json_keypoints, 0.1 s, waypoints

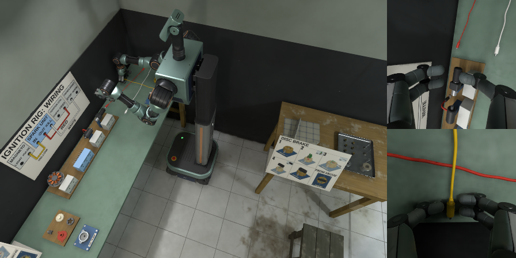R 637 -188 0, 3 0 -100, -2 100 0, 23, tips 0 -21 130, 12 19 131, -12 20 131. L 544 170 229, 52 -19 -83, -85 -8 -52, 23, tips 0 21 129, 12 -19 131, -12 -19 131. Base. Camera -341 913 1433, 17 -49 -85, -95 -31 -1
{"right": {"points": [633.6, -188.2, 119.9, 637.9, -209.5, 0.0, 636.9, -166.4, 0.0], "thumb": [0.0, -20.8, 129.7], "index": [11.5, 19.4, 130.8], "middle": [-11.5, 19.6, 131.1]}, "left": {"points": [481.4, 192.9, 328.0, 526.0, 167.8, 217.3, 562.7, 171.3, 239.7], "thumb": [0.0, 20.8, 129.2], "index": [11.5, -19.3, 130.5], "middle": [-11.5, -19.4, 130.6]}, "base": [0.0, 0.0, 0.000]}

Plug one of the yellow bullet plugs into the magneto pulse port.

{"right": {"points": [632.2, -188.6, 118.5, 637.7, -210.6, -1.3, 636.2, -166.7, -1.4], "thumb": [0.0, -21.1, 129.7], "index": [11.5, 20.0, 131.0], "middle": [-11.5, 20.1, 131.0]}, "left": {"points": [481.9, 194.3, 328.0, 525.9, 167.9, 217.4, 562.6, 171.5, 239.5], "thumb": [0.0, 20.7, 129.3], "index": [11.5, -19.4, 130.5], "middle": [-11.5, -19.5, 130.5]}, "base": [0.5, -0.2, 0.000]}
